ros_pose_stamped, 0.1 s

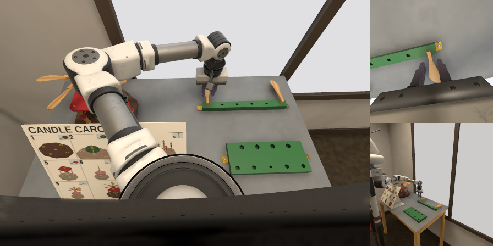R 710 -114 83, 1 1 -100, 0 100 1, 30. Base. Head -2 60. Camera 237 -2 659, 50 -2 -87, -3 -100 0
pose: {position: {x: 0.7100, y: -0.1142, z: 0.0830}, orientation: {x: 0.001, y: 1.000, z: 0.007, w: 0.005}}
gripper: {position: 0.0299}
base: {forward: 0.0000, left: 0.0000, turn_left: 0.000}
head: {pan: -0.033, tilt: 1.047}

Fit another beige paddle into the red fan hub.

pose: {position: {x: 0.7110, y: -0.1152, z: 0.0720}, orientation: {x: 0.000, y: 1.000, z: 0.007, w: 0.005}}
